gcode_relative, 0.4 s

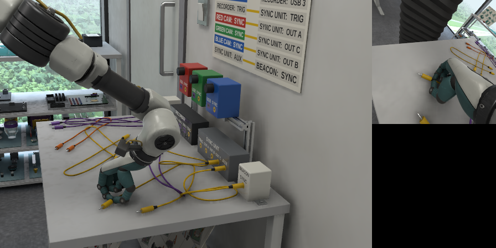R 104 -551 -5, -14 2 -99, 16 99 0, 0, tips 17 38 105, 19 53 107, 6 44 68, -10 40 61, -21 40 55. Base. Camera -651 -1069 494, 87 39 -31, 42 -91 3

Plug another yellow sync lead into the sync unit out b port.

G91 G1 X0.2 Y-1.3 Z13.6
M100 (thumb) -0.2 -5.9 3.3
M100 (index) -0.9 4.0 3.3
M100 (middle) 0.1 0.2 -4.7
M100 (ring) 0.1 0.9 -4.1
M100 (little) -0.7 0.6 -2.6
